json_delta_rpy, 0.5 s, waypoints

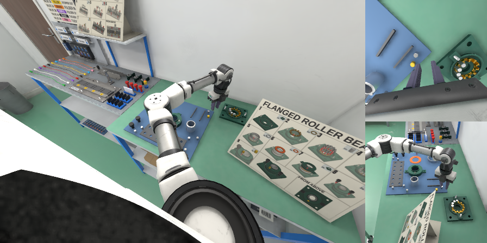R 821 94 920, 1 -1 -100, 82 -57 1, 26. Base. Head 26 50. Camera 239 34 1437, 58 28 -77, 44 -90 0

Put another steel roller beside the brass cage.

{"arm": {"position": {"x": -7.0, "y": 30.0, "z": -7.6}, "rotation": {"roll": 0.1, "pitch": 0.5, "yaw": -5.9}}, "base": {"forward": -0.5, "left": 0.2, "turn_left": 0.0}, "head": {"pan": -0.1, "tilt": 0.0}}
